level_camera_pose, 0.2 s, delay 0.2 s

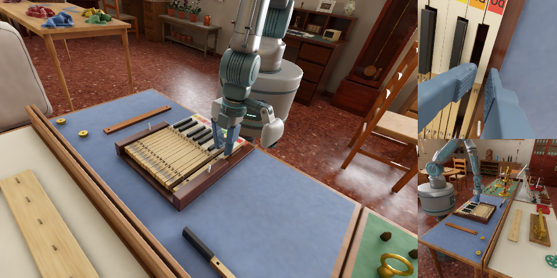R 95 405 487, 3 100 -2, 75 -3 -66, 17. Base. Camera 1196, 6 60 80, 100 -10 0
R524601372503600498575497434017 B500500500

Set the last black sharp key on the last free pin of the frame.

R521594359503600499591497459017
